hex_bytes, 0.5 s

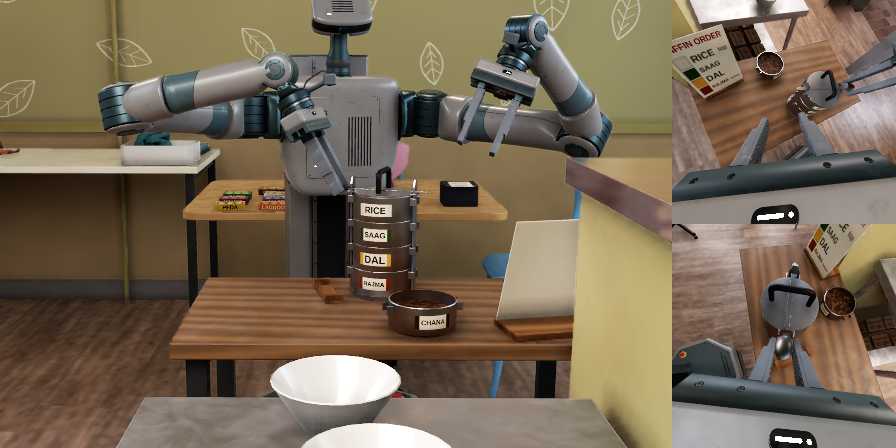R 8 256 1651, 47 87 -17, -32 0 -95, 29. L 281 171 1665, -41 84 -35, -90 -31 31, 55. Base. Camera 464, 0 20 98, 100 0 0

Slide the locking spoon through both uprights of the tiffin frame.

7E4804788800800800876800800800800800800914800800800
